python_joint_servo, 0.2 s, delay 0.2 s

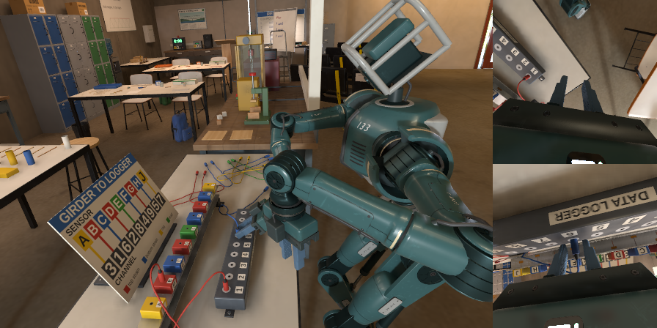R joints 89 -11 -117 89 38 -82 117, 485 114 63, 79 -1 -62, 1 100 0, 29. L joints 133 89 -116 116 -77 106 -111, 323 406 225, -7 -6 -100, -64 77 0, 29. Torso joints 369. Base. Camera 334 893 672, 13 -90 -42, -99 -12 -6
right.servo_j([1.545, -0.194, -2.043, 1.548, 0.659, -1.424, 2.048])
right.gripper.move(0.029)
left.servo_j([2.322, 1.551, -2.029, 2.032, -1.336, 1.859, -1.930])
left.gripper.move(0.029)
torso.move(0.369)
base.move(0.000, 0.000, 0.000)

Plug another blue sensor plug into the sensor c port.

right.servo_j([1.650, -0.182, -1.955, 1.703, 0.751, -1.542, 2.065])
left.servo_j([2.307, 1.512, -2.041, 2.038, -1.307, 1.829, -1.883])
